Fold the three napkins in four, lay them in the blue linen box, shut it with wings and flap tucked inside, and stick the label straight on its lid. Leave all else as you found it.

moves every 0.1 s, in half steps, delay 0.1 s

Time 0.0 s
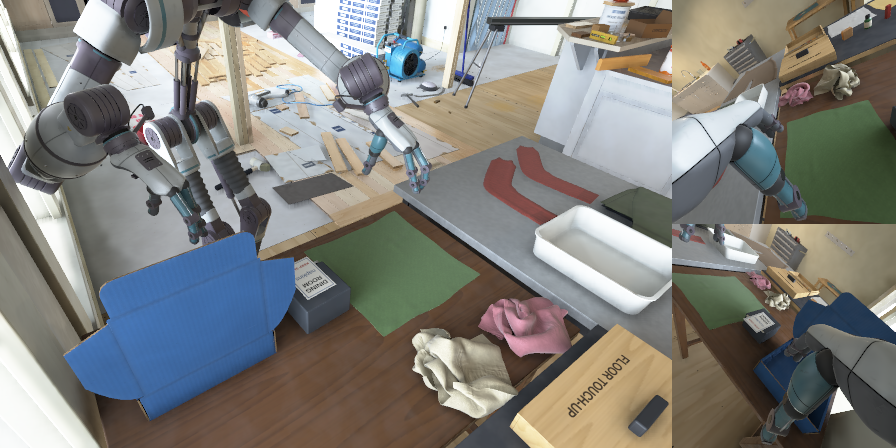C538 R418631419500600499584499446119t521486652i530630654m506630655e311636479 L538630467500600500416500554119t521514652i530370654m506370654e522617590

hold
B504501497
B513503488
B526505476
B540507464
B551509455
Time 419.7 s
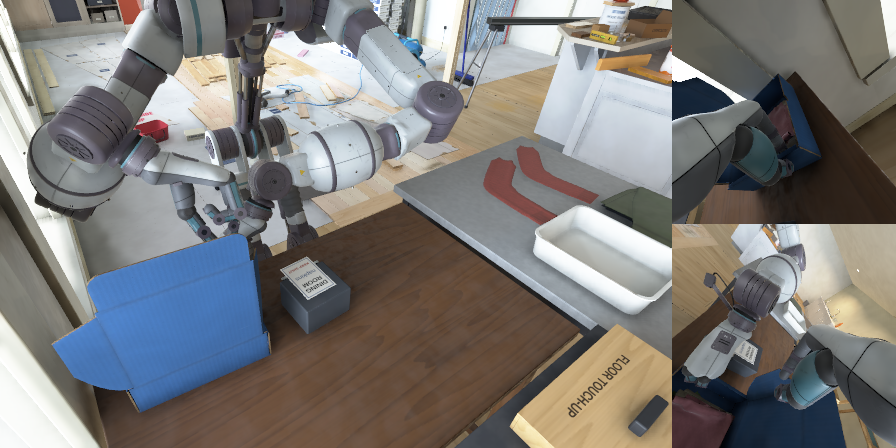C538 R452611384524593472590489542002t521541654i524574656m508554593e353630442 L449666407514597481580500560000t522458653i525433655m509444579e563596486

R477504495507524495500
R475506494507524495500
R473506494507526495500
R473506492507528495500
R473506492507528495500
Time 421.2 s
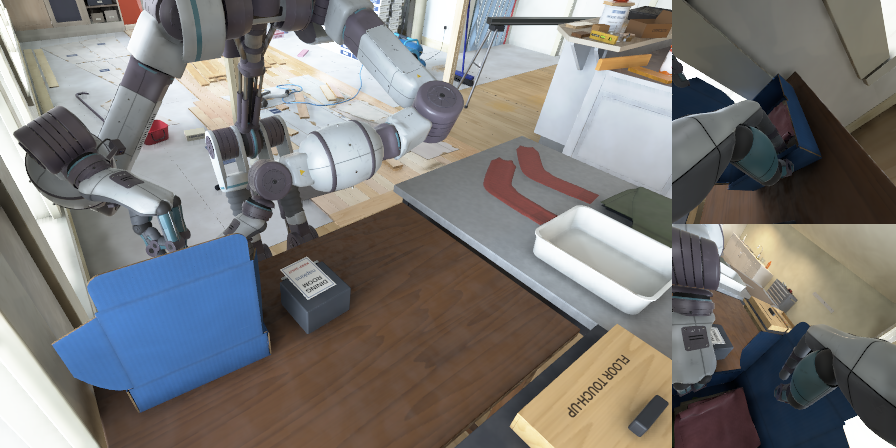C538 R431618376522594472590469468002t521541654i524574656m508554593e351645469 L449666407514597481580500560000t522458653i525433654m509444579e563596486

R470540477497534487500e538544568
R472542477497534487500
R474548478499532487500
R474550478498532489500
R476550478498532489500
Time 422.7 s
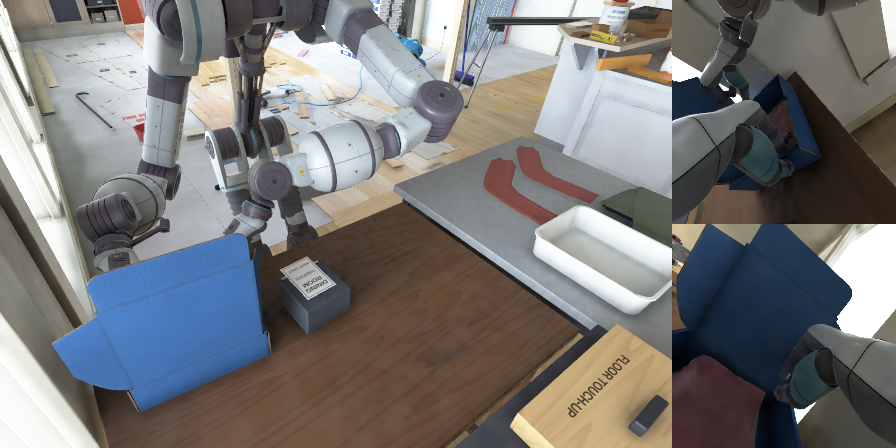C538 R418654360520583449538445426002t521541654i524574656m508554593e371662510 L449666407514597481580500560000t522458653i525433654m509444579e563596486

R509542479493514496500e506502512 L502506500
R512528476493512496500e505502497
R514514474494508499500e503502486
R511504480e501500486 Lt503490497i501510497
R506502491500502500500e502500492
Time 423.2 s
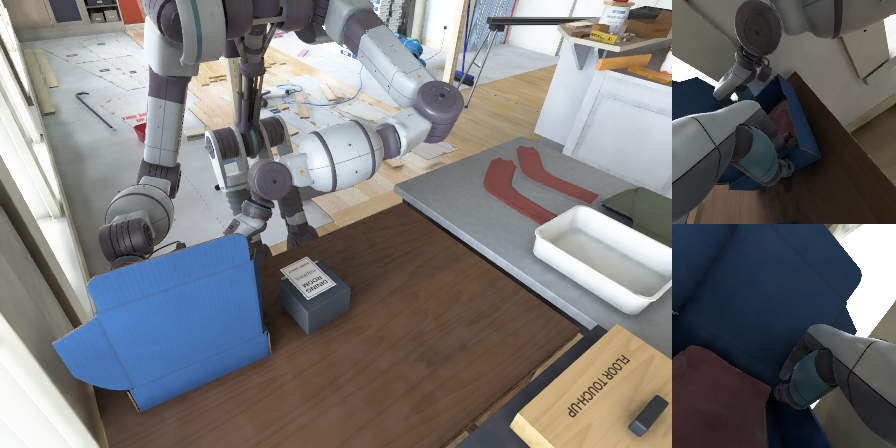C538 R420662354517580442529440426002t521541654i524574656m508554593e371663511 L449666407514597481580500560000t522458653i525433654m509444579e563596486

hold
hold
hold
R505500497500498500500 L503506503500498500500
R509500496500496500500 L505506503500496500500
R515500495498494500500 L507504506500494500500
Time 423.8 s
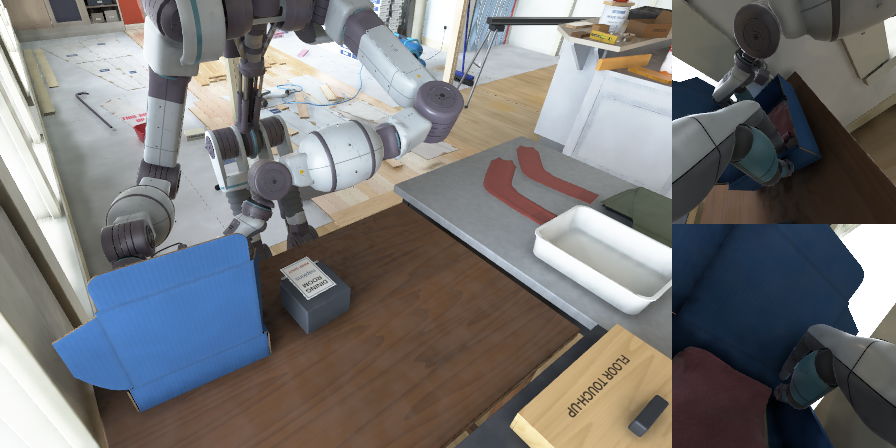C538 R421662354517580443529440425002t521541654i524574656m508554593e371663510 L449666407514597481580500560000t522458653i525433655m509444579e563596486

R517500496498492502500 L507504506500492498500
R522500495500490502500 L509504506500490498500
R526500494500488500500i499502500 L507502506500490500500
R528500494500488500500i499502499 L509502506500490500500
R528500496500490500500 L509502506500490500500
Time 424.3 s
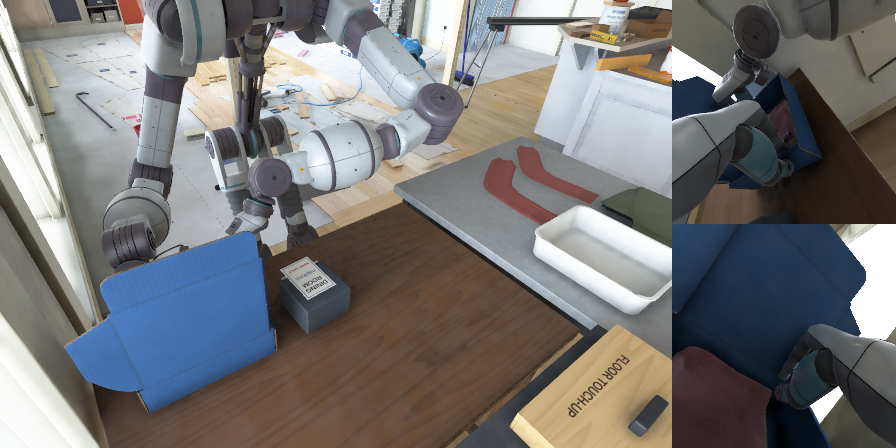C538 R426662353521580443535440428002t521541654i524573655m508554593e366661506 L451666408515597482576500565000t522458653i525433655m509444579e563598488

R525500497500490500500 L507502506500490500500
R523502497500492498500 L507502504500490500500
R517502498500492498500i499502501 L505502503500492498500
R515500499 L504502501500494498500
R506500499 L502502500
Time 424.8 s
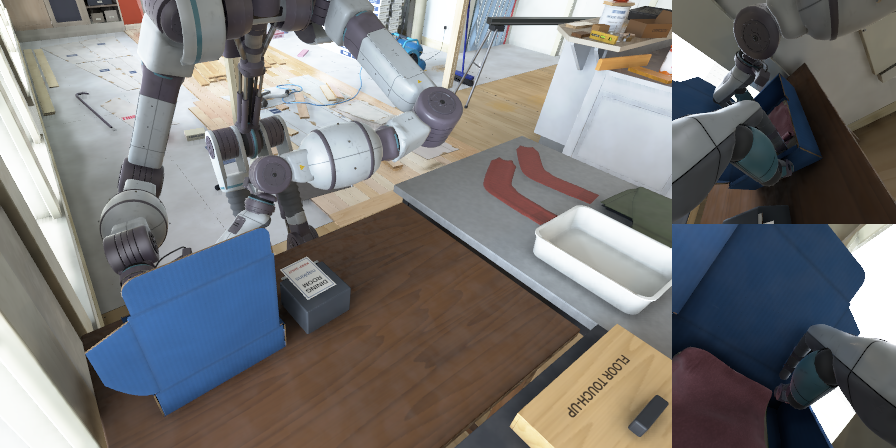C538 R432662352526580445540440431002t521541654i524574654m508554593e361659501 L452666410517597483570500571000t522458653i525433655m509444579e564601489

R504500499500498500500
Ri500501500
hold
hold
hold
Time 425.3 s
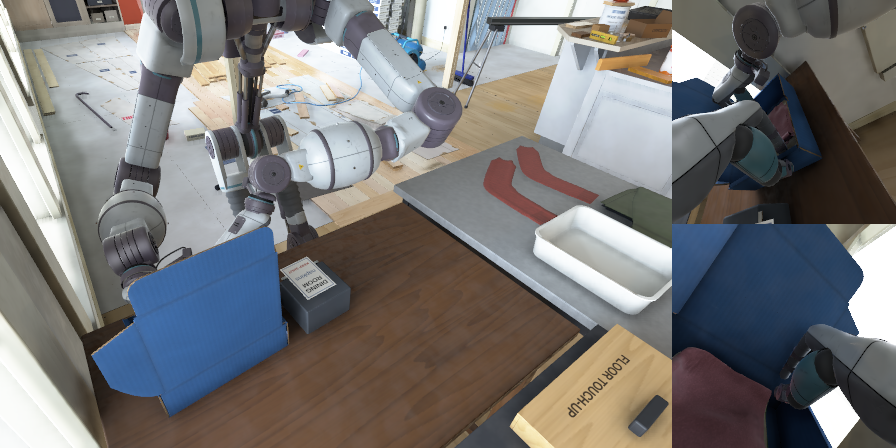C538 R433662352527579445541439432003t521541654i524576655m508554593e360658500 L452666410517597483569500572000t522458653i525433655m509444579e563601489

hold
L500506502
Ri499500500 L500508502
hold
Ri500499500 L500508500
L500510500
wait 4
R492488506504502501500t500497500i499503500
R484474515508502502500t500494500i499506500
R479462520512504503500t500494500i499506500
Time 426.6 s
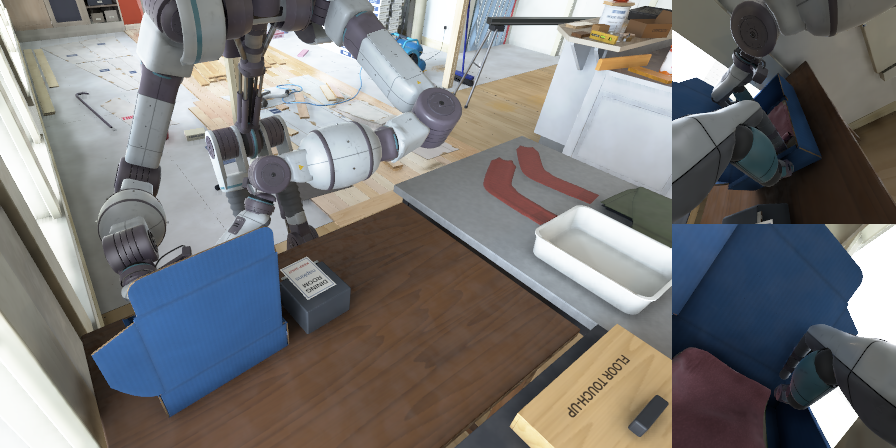C538 R432660353526580447541441431004t521540654i524576655m508554593e360658500 L452667410517597483569500572000t521458653i525433655m509444579e563602490

R478462518514504503500
R478460516514504503500
R479458512514504503500i500501500
R482454506514504503500e500496473
R486450499514506503500
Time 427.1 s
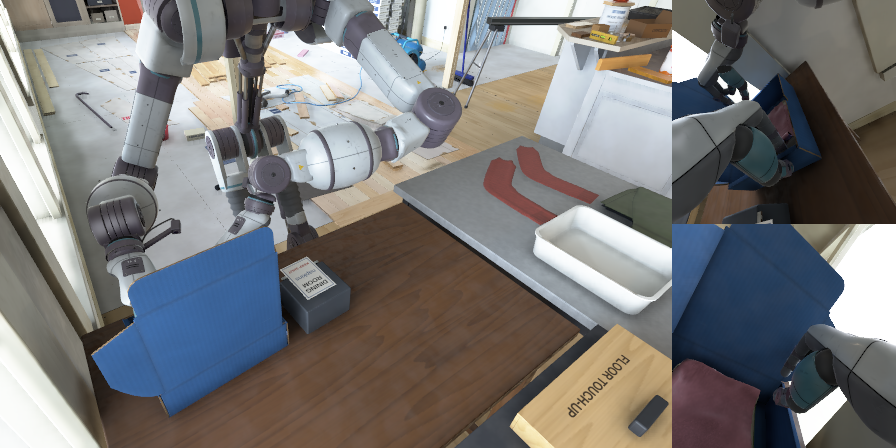C538 R427651358522586455540450423012t521535654i523581655m508554593e358657499 L452666410517597483569500572000t521458653i525433655m509444579e563602490

R487444493514508503500
R486440491514512503500
R483432486512514503500 L502510500
R481430483512514503500
R480426481512514503500
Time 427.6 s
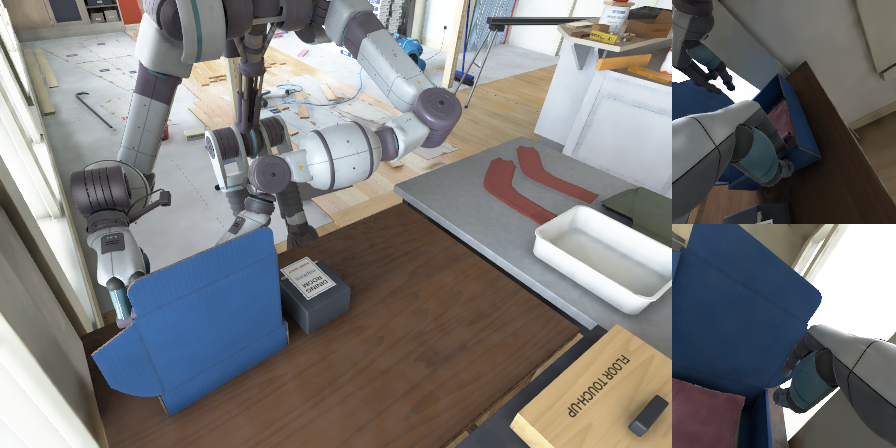C538 R422636356517591463533459415012t521535654i523581655m508554593e360656488 L452667410517597483569500572000t521458653i525433655m509444579e563601490

R478428481514514503500
R478432481514516501500
R478436481512516501500
R478446481512514503500
R482454478512514503500
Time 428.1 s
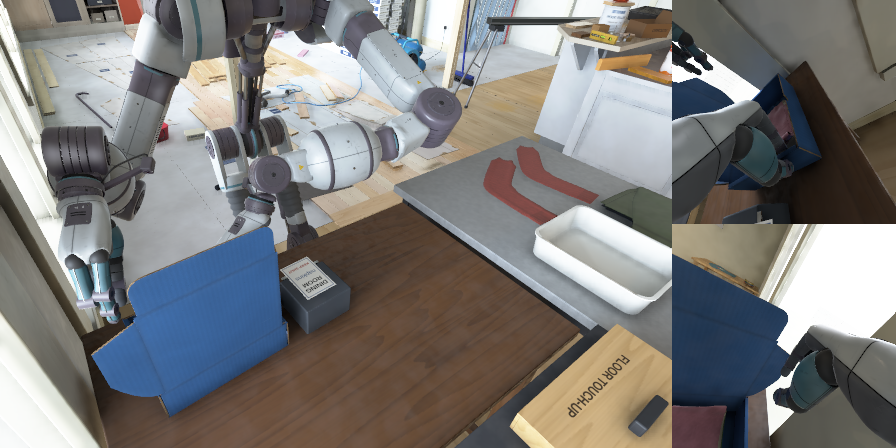C538 R416619352512595471522469408012t521535654i523581655m508554593e360651470 L452667410517597483569500572000t521458653i525433655m509444579e563602490

R491464467515514499500
R504470454515514495500
R512480447515514495500
R516488446513512497500
R517496451509508496500
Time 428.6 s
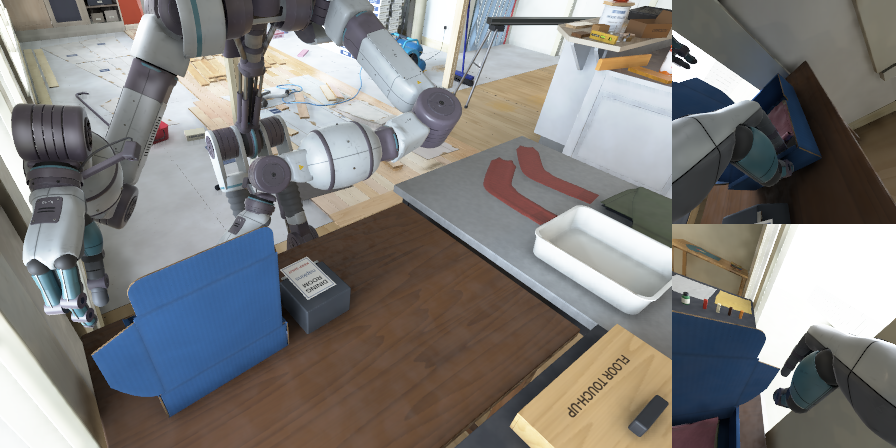C538 R416611343512598482509480402012t521535654i523581655m508554593e364643452 L452667410517597483569500572000t521458653i525433655m509444579e563602490

R516502454507506495500
R515508460505504497500
R515508462505504497500
R512506476
hold
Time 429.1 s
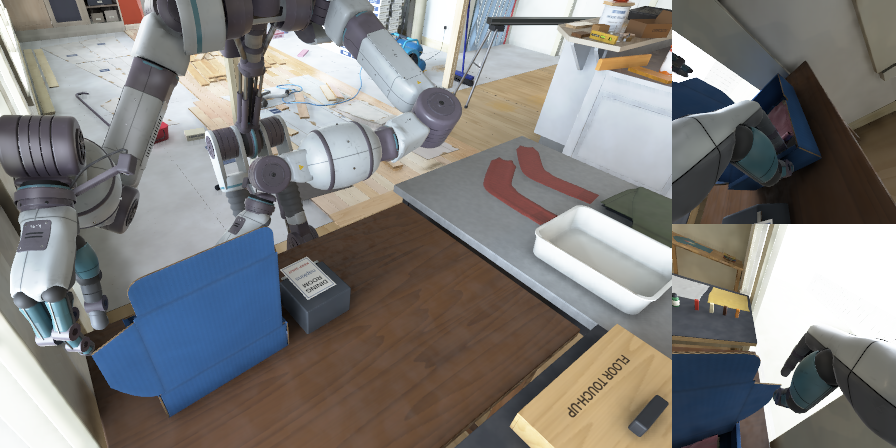C538 R420612333514598487504486401012t521535654i523581655m508554593e370639442 L452667410517597483569500572000t521458653i525433655m509444579e563602490

hold
hold
R500510498
R500520498
R500530498
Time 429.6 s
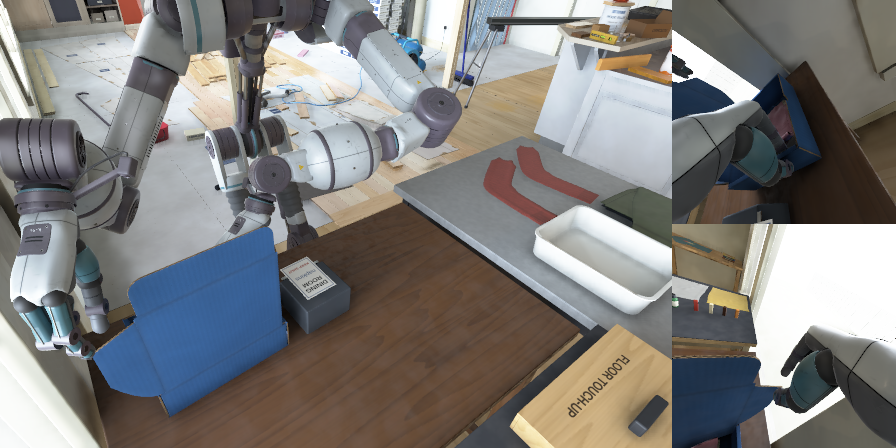C538 R420613333514598487504486401012t521535654i523581655m508554593e370639442 L452667410517597483569500572000t521458653i525433655m509444579e563602490

R500534498
R502540498
R502540498e509520523
R500532498e508518520
R500526498e503512515
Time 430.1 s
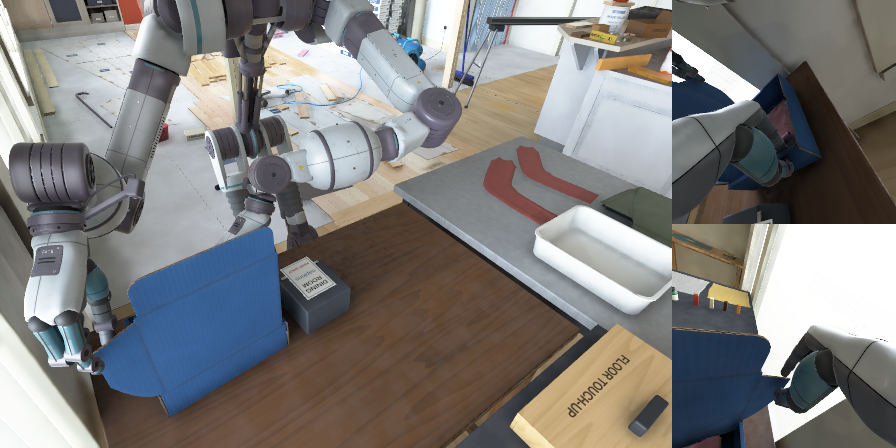C538 R420621333514598487504486401012t521535654i523581655m508554593e371642446 L452667410517597483569500572000t521458653i525433655m509444579e563602490

R500514498
hold
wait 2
Rt500503500i500498500
Rt500506500i500495500
Rt500506500
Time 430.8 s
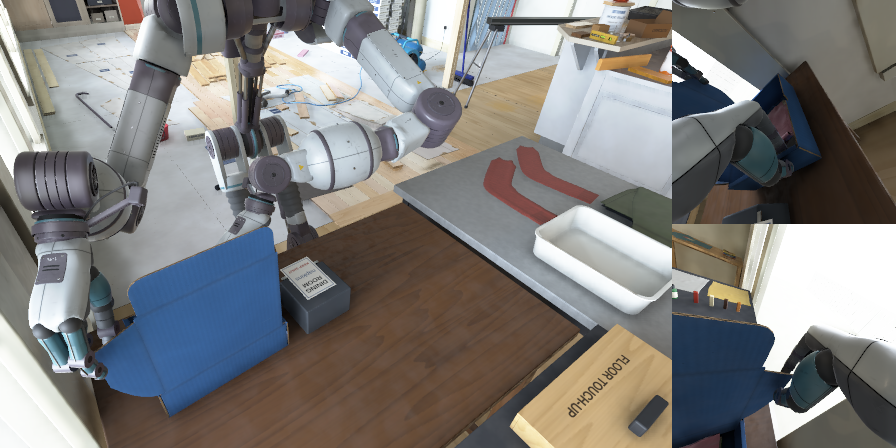C538 R420624332514598487504486401010t521536654i523580655m508554593e371644448 L452667410517597483569500572000t521458653i525433655m509444579e563602490

Rt501506500i501495500
R500502500500500498500t500502499i500498499
Rt501505498i501494498m500500498
Rt500501500i500498500m500500499
Rt500502500i500498500
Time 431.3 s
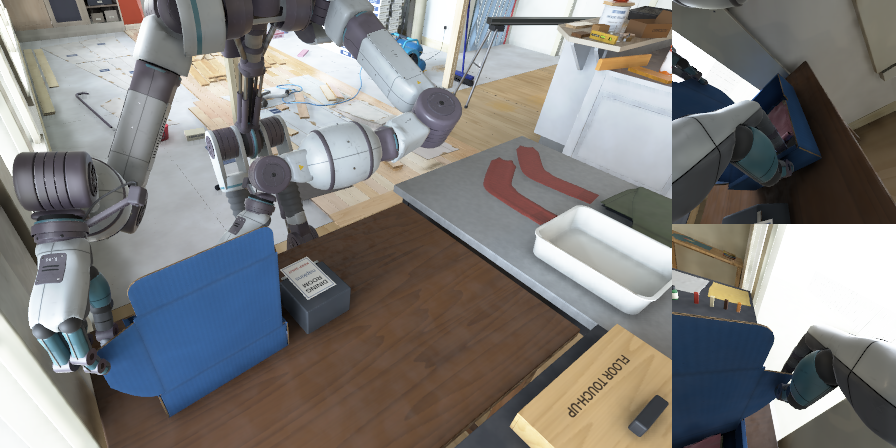C538 R420624333515598487504486401000t522544652i524573654m508554592e372644448 L452667410517597483569500572000t521458653i525433655m509444579e563602490

Rt500505499i500497499m500500497
Rt500499500i500501500m500500501
Rt499500500i500501500m500500501
Rt500503500i500498500m500500499
Rt500503499m500500496
Rt501504499i501496499
Rt500501500i500499500m500500496
Rm500500496
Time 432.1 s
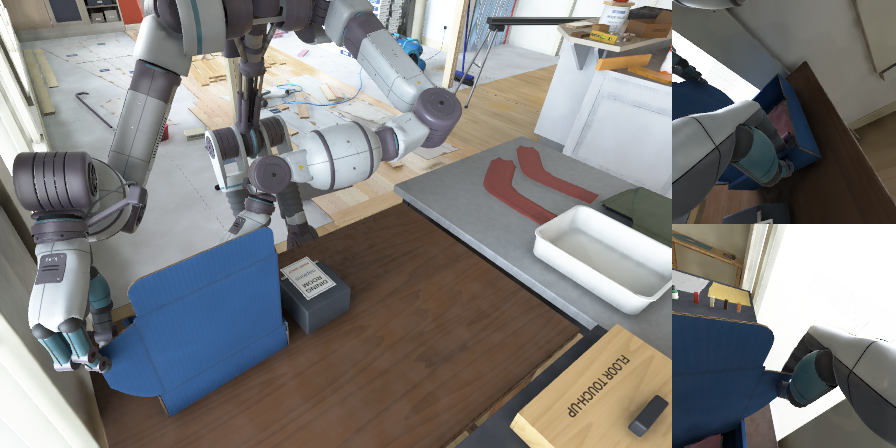C538 R420624333515598487504486401000t521547652i524570654m508554589e372644448 L452667410517597483569500572000t521458653i525433655m509444579e563602490

R501502496
hold
hold
hold
R498502502500506500500t501501500i500501501m500500501
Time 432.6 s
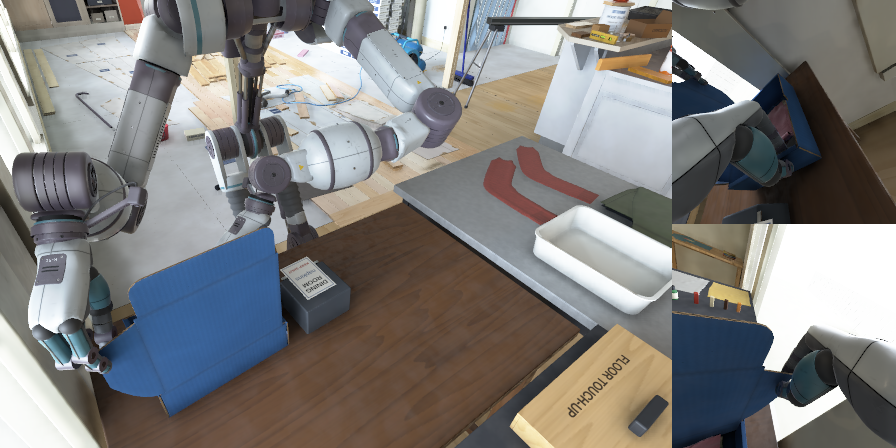C538 R421624332515598487504486401000t521546653i524570654m508554585e372644448 L453667410517597483569500572000t521458653i525433655m509444579e563602490

R495502503498510498500t501500500m500500502
R495502503498512498500i500501500m500500503
R495502503500514498500i500499500m500500503
R497502505500514498500t500501500m500500503
R497502505500514498500t500501500
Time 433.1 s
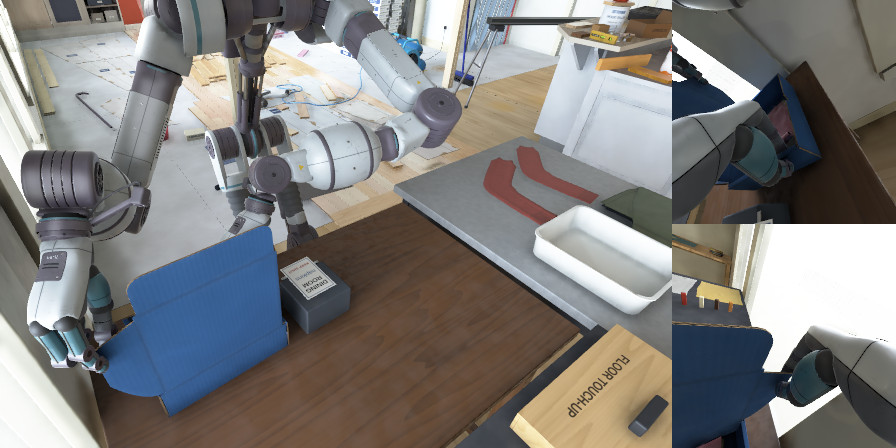C538 R419624333516598485495486401000t522546653i524572655m508554588e373645449 L452667410517597483569500572000t521458653i525433655m509444579e563602490

R497502505500514498500
R497502505500516498500m500500501
R494502507499516496500
R494502509499516496500m500500501
R496502509499516496500
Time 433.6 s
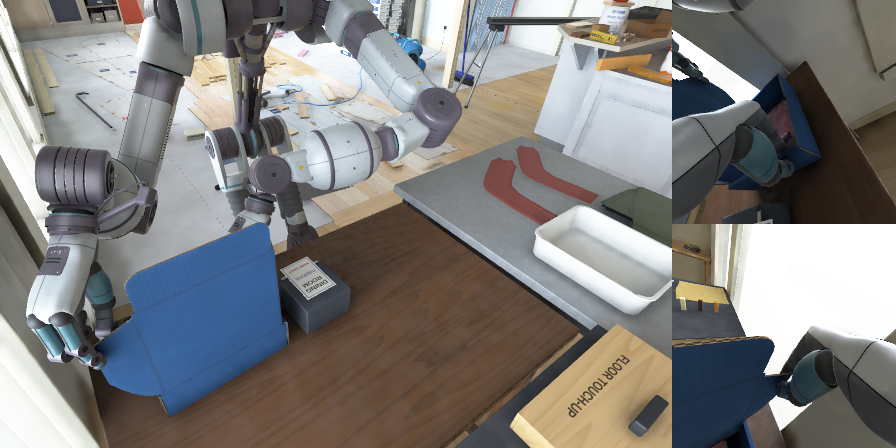C538 R418624335517597482482486403000t521546653i524572655m508554590e376647451 L453667410517597483569500572000t521458653i525433655m509444579e563602490

R496502509498518498500
R496502509499520496500
R496502509501520496500t501500500
R496502509501518496500
R498502510499518496500
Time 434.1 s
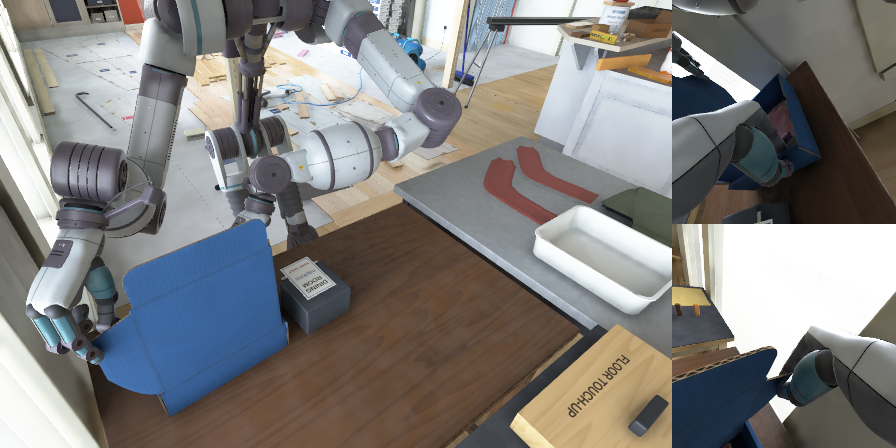C538 R417624337517596479466486407000t520546653i524573656m508554591e381650454 L452667410517597483569500572000t521458653i525433655m509444579e563602490

R498502510499520496500m500500501
R500502510499520496500
R500500510499520496500
R500502510499520496500
R500502510499518496500
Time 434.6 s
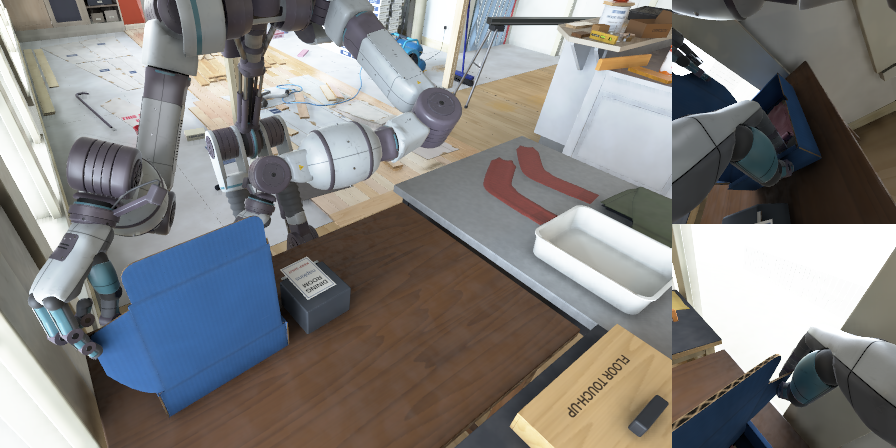C538 R416624340518595475450486414000t520545653i524574656m508554592e386653456 L452667410517597483569500572000t521458653i525433655m509444579e563602490

R500502510499518496500
R500502510499518496500
R502504511499518496500 Li502511496
R502504511499516496500
R504502511497514493500
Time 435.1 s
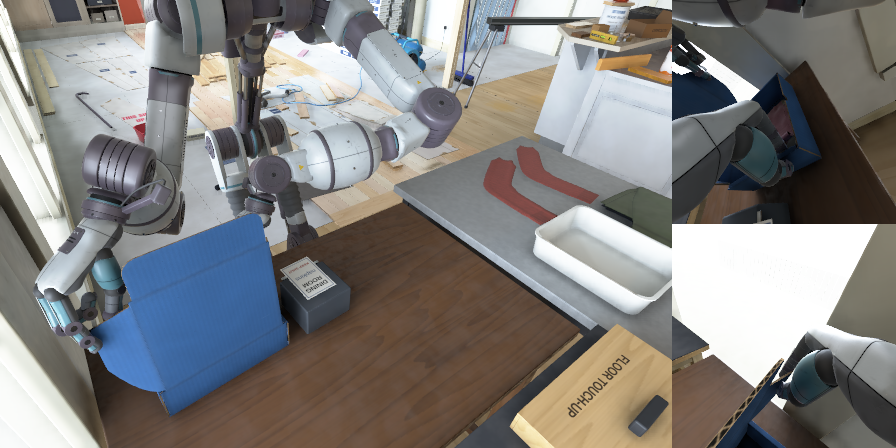C538 R416624342518594470437487423000t519545653i524574656m508554592e391655458 L453667410518597483569500572000t521458653i525434655m509444579e563602490

R504502511497512493500
R504504511497514493500
R502504511499514494500
R504504511499512494500
R504502511497510493500
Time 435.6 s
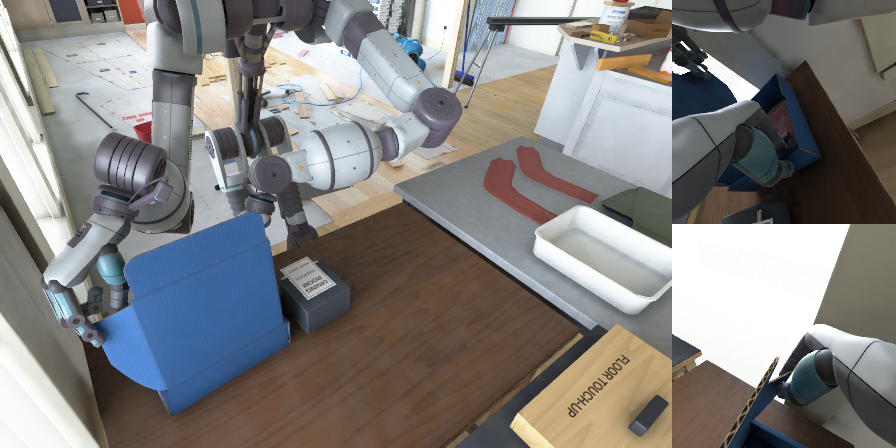C538 R416624345520592466428490431000t520545653i524575656m508554592e396657461 L453667410518597483569500572000t521459653i525434654m509444579e563602490

R504502509497510495500e508506510
R503502507498508498500
hold
hold
hold
R503502495502496500500t501500500i500498499
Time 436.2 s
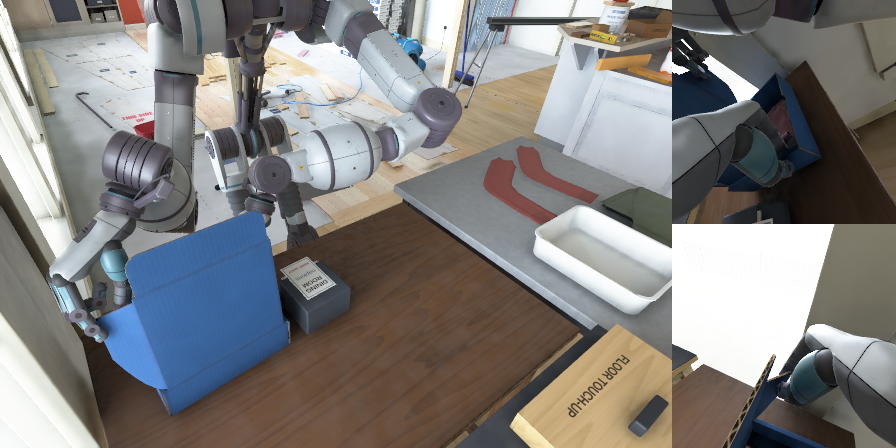C538 R417624346520591463424491436000t520545653i524574656m508554592e398658463 L453667410518597483569500572000t521459653i525434654m509444579e563602490

R502502490502492500500t500501500i500499500
R501504486504490501500t500499500i500501500
R501504486503486503500i500501500
R502502484503484503500t501498500 Li502509497
R500500482503482503500t501498500i500500499
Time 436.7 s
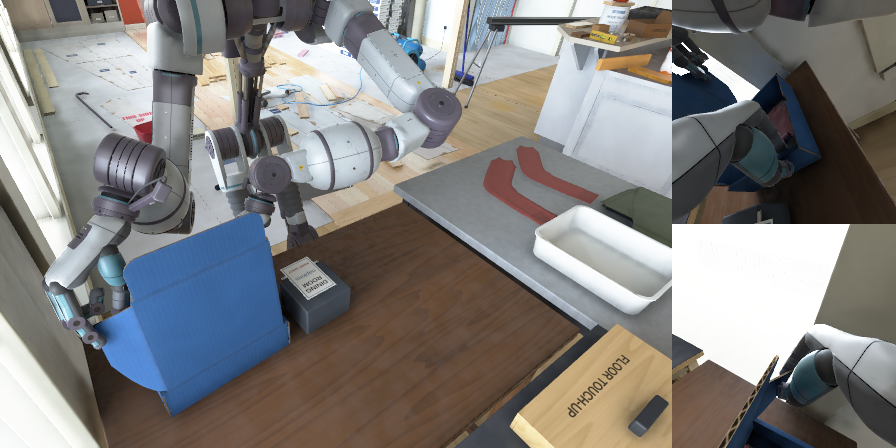C538 R417625344521592467430491429001t520545653i524577656m508554592e396657461 L453667410517597483569500572000t522459653i525434654m509444579e563602490

R501500478505480503500t501494500i500504499
R501500478505478505500t501491500i499505499m500500501
R501498478505478505500
R500498480503480505500t501497500i499502499 L500510502
R500498482503482505500i500499500
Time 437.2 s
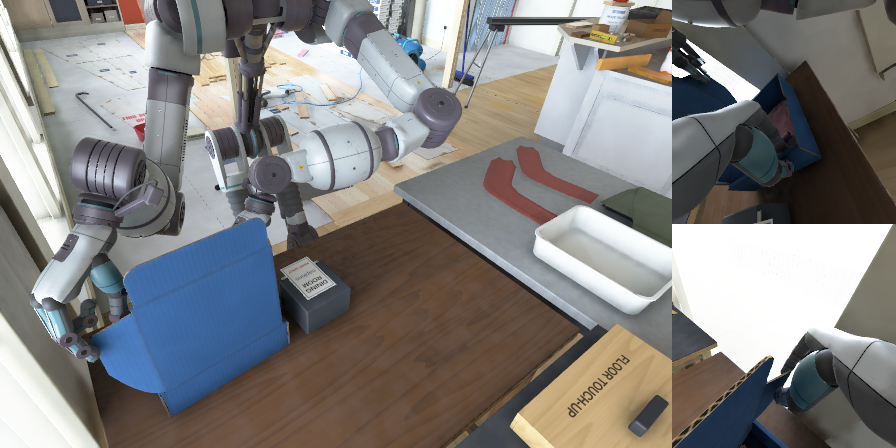C538 R417624339523594475444492418012t521536653i523581655m508554592e391654456 L453667410517597483569500572000t522458653i526434655m509444579e563602490

R502500484501484504500t501501500i500498500
R501500486502488502500
R500500490502490502500t500501500
Ri500499500
R500500498
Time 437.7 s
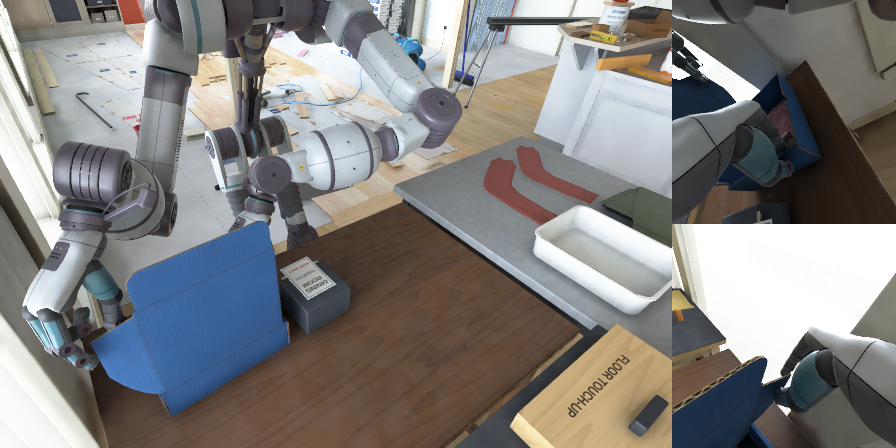C538 R418624336522595479454492412010t521537653i523580655m508554592e388651453 L453667410517597483569500572000t522458653i526434655m509444579e563602490

hold
hold
Re480494498
Re452486495
Re432478493
Re428474490
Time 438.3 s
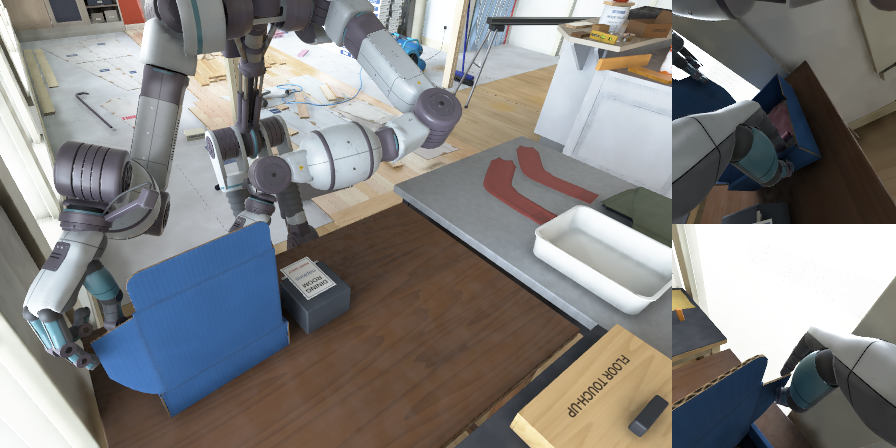C538 R418624336522595479454491412009t521537653i523579655m508554592e384650452 L453667410517597483569500572000t522458653i526434655m509444579e563602490

Re428470490 L500510500
Re428468490
Re443472491
hold
hold
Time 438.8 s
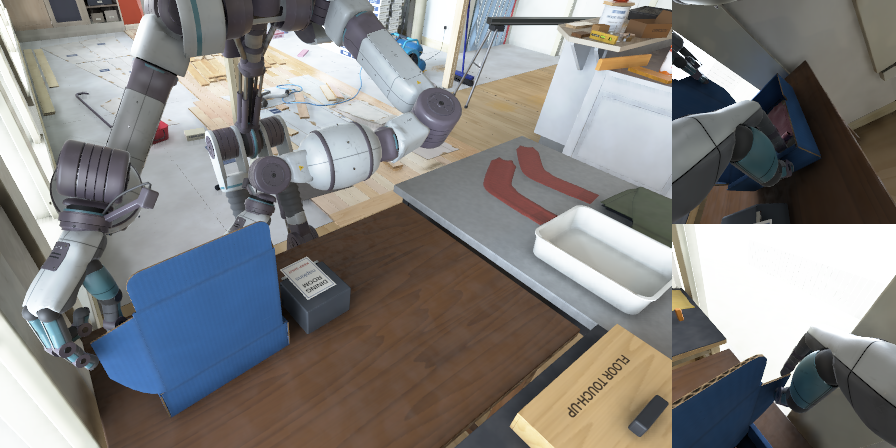C538 R418624336522595479454491412009t521537653i523579655m508554592e366643450 L452667410517597483569500572000t521458653i526434655m509444579e563602490

Lt505489497i501510496
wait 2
Rt500502500i500497500
R500502500500502498500t500504500i500495500
R502502500500504498500t500504500 L500510500
R502500500500506498500t500504500i501495500
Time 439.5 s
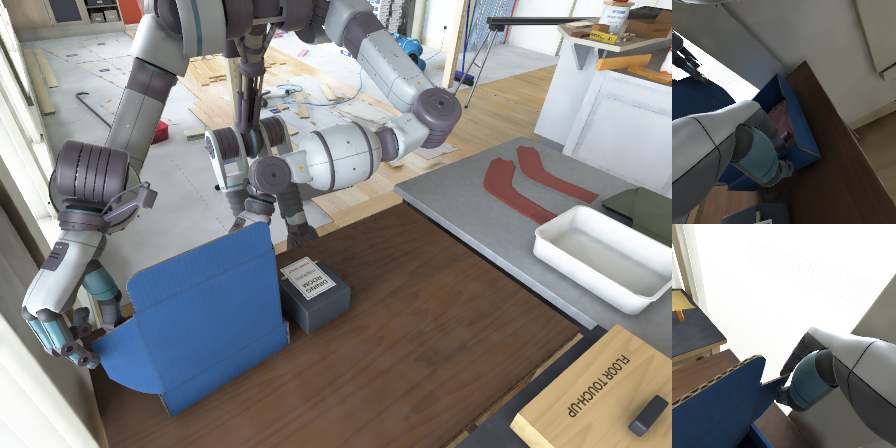C538 R418624336523595479453492412005t521539653i524576655m508554592e366643450 L453667410517597483569500572000t522458653i525434654m509444579e563602490

R504500499498506500500t500504500
R502500498498506500500t500501500i500498500
R502500500t501504498i500495498m500500499
R502500500500504498500t502507498i501492497m500499496
hold
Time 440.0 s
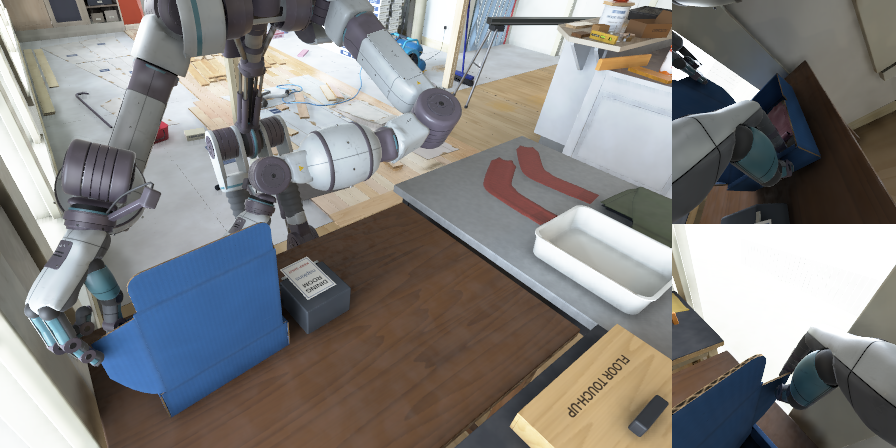C538 R418624336522595477449491414001t521542653i524572655m508554592e367643450 L452667410517597483569500572000t522458653i525434654m509444579e563602490

R500500498500502500500t502508498i501494498m500500496
Rm500500496
Rm500500496
Rm500500496
Rm500500496
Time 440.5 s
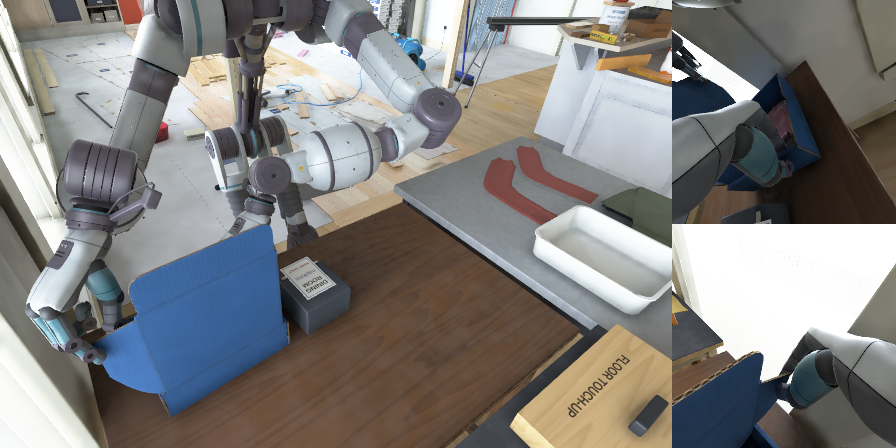C538 R419624336522595477448492415000t520544652i525571654m509554585e368644450 L452667410517597483569500572000t522458653i525434654m509444579e563602490

hold
R500500502498504498500m500500496
R499500504498510498500
R497500503498512498500
R499500504498512498500t503506499m500502498
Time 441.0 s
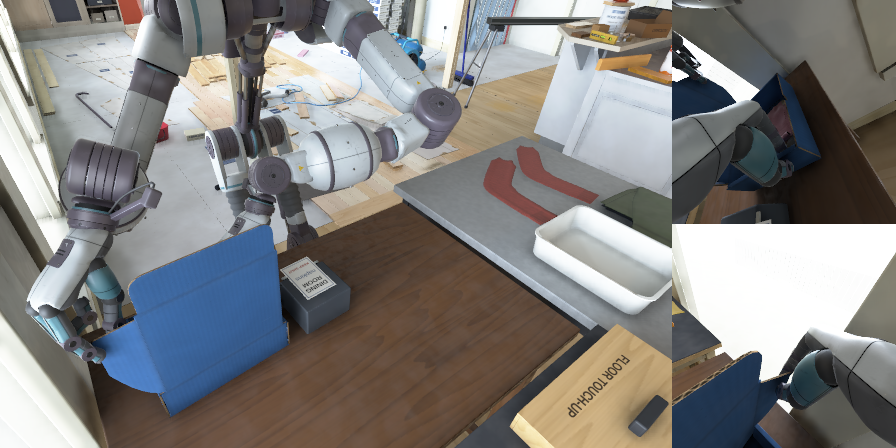C538 R418624337523594476445492417000t520544652i525571654m509554580e369644450 L452667410517597483569500572000t522458653i525434654m509444579e563602490

R499502504498514498500
R499502504499516496500
R499502506499516496500
R499502506499516496500
R499502506497518497500
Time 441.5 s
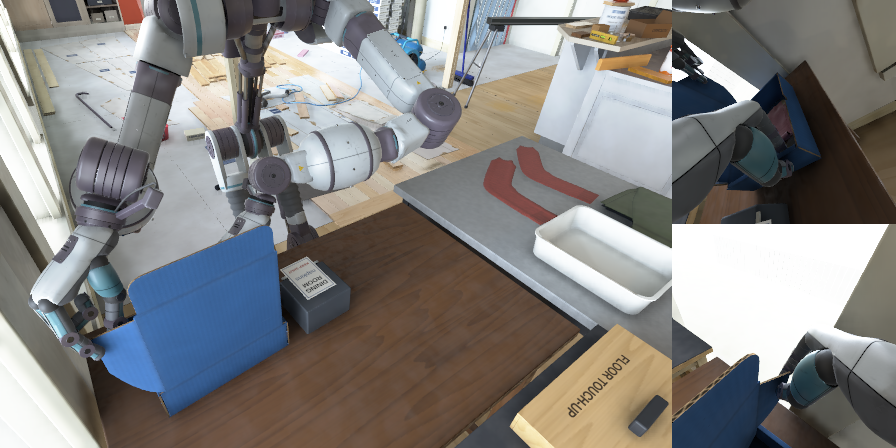C538 R418624338523593472435493424000t520544653i525571654m509556578e373646451 L452667410517597483569500572000t522458653i525434654m509444579e563602490

R499500506497520497500e514506503
R498500508497520495500t505507498
R498500508497520495500
R498502508497522495500
R500502508497522495500
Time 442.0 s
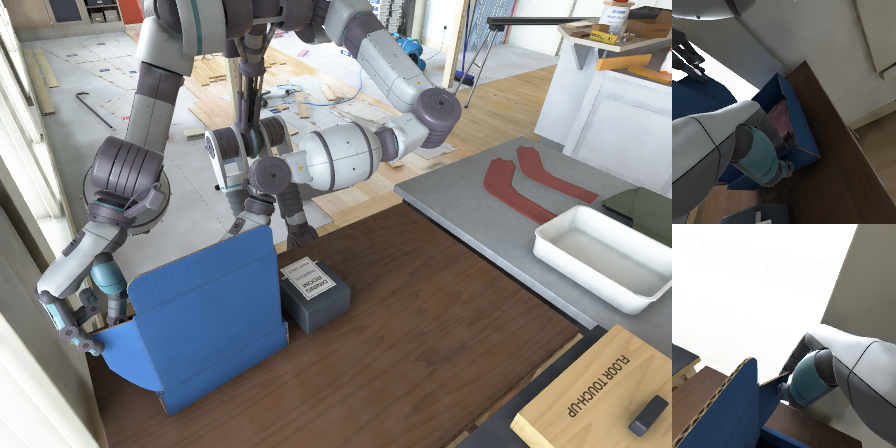C538 R417624340521591465424493436000t520544652i525571654m509556578e377648453 L452667410517597483569500572000t522458653i525434654m509444579e563602490

R500502508497520495500
R500502508497520495500 Li501509497
R500502508495520497500
R501502506495518497500
R501502506494516499500t507507498
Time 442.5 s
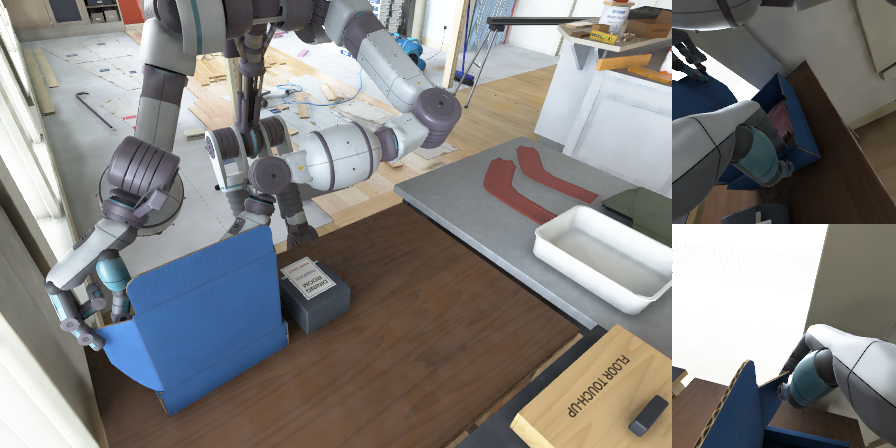C538 R417624342518589458414494450000t519544652i525571654m509556578e383651454 L452667410517597483569500572000t522458653i525434654m509444579e563602490

R503502507497516497500t503506498i501493498
R503502507497516497500
R501500506497514497500
R501502506496512499500e506502501
R503502505496512499500
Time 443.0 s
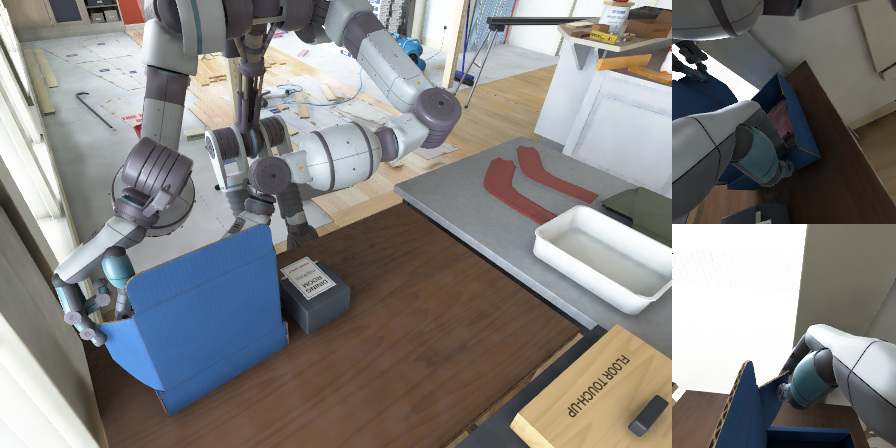C538 R417624343515587453408495461000t518544652i525570654m509556578e387652455 L452667410517597483569500572000t522458653i525434654m509444579e563602490

R502502502
hold
hold
R501502504498502500500
R504502509498504498500
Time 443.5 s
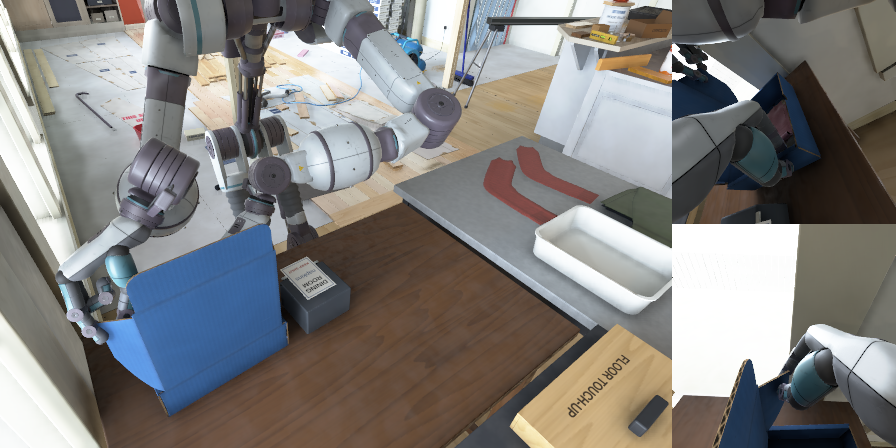C538 R417624344514586451407495464000t518545652i525569654m509556578e387653456 L452667410517597483569500572000t522458653i525434654m509444579e563602490

R507502516497506495500
R508500518495506495500
R508502520e516512520
R508502518496502499500t503505499e524514522
R509502516498502500500e528514521
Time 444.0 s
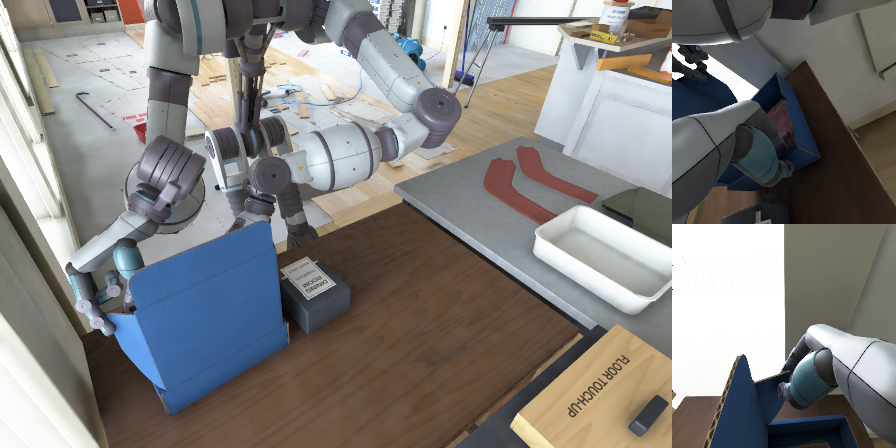C538 R419624348515584448405497468000t520546652i525569654m509556578e390655459 L452667410518597483569500572000t522458653i525434654m509444579e563602490

R507504514t501504499e529512519
Re520508513
R502502502500500500500
hold
hold
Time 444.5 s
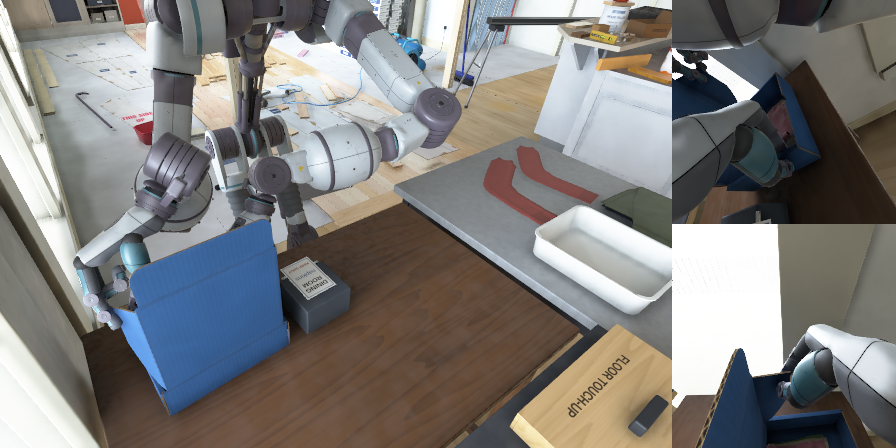C538 R420624350514584447405497468000t520547651i525569654m509556578e395657463 L453667410517597483569500572000t522459653i525434654m509444579e563602490

R504502501500498500500t500502500i500496499e511504507
R505502503t500501500i500499500e522508511
R508502508500496500500t500499500i500501500e529510515
R508502508500496500500e527510516
R512502509500494500500t500498500
